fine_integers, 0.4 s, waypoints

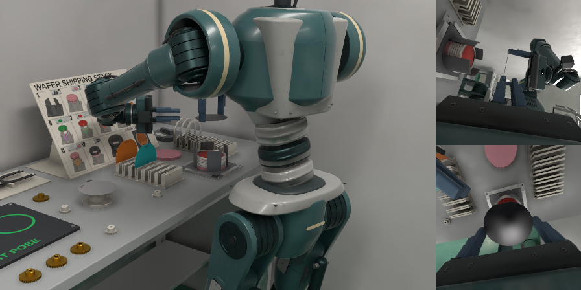R 392 -103 176, 0 -1 -100, 35 -94 1, 99. L 455 -14 174, -57 -82 1, 1 1 100, 12. Base. Camera -782 848 533, 74 -61 -29, -63 -77 4
39244,-10343,17591,30870,5510,-33,9905,45452,-1434,17422,15070,-4736,-4788,1200,0,0,0

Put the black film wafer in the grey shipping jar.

39138,-10260,10294,30933,5658,736,9617,46253,-350,17456,15062,-4749,-4784,1200,-9,-3,-2
